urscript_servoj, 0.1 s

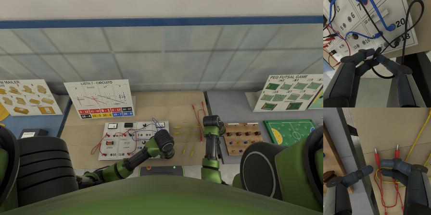R joints 11 -17 110 -40 -90 -101, 320 -343 46, -9 0 -100, 5 100 0, 15, tips 0 -16 129, 12 16 130, -12 15 130. L joints -58 -16 121 20 -104 122, 210 23 111, 9 39 -92, -53 -76 -38, 0, tips 0 7 144, 12 -14 148, -12 0 143. Torso joints 716. Base. Head 0 62. Camera 95 0 905, 47 0 -88, 0 -100 0
servoj([0.1980, -0.3025, 1.9177, -0.7022, -1.5770, -1.7688]) # right
rq_move(225) # right
set_thumb([0.000, -0.016, 0.129]) # right
set_index([0.012, 0.016, 0.130]) # right
set_middle([-0.012, 0.015, 0.130]) # right
servoj([-1.0066, -0.2779, 2.1152, 0.3441, -1.8067, 2.1353]) # left
rq_move(255) # left
set_thumb([0.000, 0.007, 0.144]) # left
set_index([0.012, -0.014, 0.148]) # left
set_middle([-0.012, 0.000, 0.143]) # left
set_torso([0.716])
set_base([0.000, 0.000, 0.0000])
set_head([-0.0003, 1.0821])

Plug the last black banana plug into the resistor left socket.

servoj([0.1994, -0.3138, 1.9050, -0.6991, -1.5400, -1.7564]) # right
servoj([-1.0040, -0.2811, 2.1046, 0.3493, -1.7929, 2.1291]) # left
set_thumb([0.000, -0.002, 0.140]) # left
set_index([0.012, 0.001, 0.142]) # left
set_middle([-0.012, 0.001, 0.143]) # left
set_base([0.000, 0.000, -0.0002])
